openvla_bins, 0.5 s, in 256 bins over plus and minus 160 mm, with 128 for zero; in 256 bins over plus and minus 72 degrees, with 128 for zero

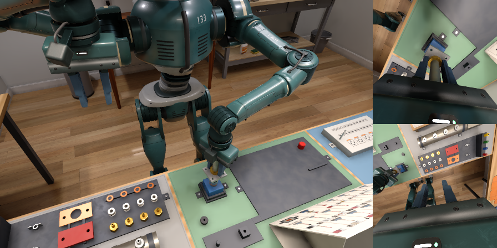R -181 -51 456, -5 74 67, -96 15 -24, 36. L 94 143 735, 0 74 68, 71 48 -52, 32. Base. Camera 1539, 0 -74 -68

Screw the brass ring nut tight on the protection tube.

128 128 128 128 128 128 82 128 128 128 128 103 105 102 128 128 128
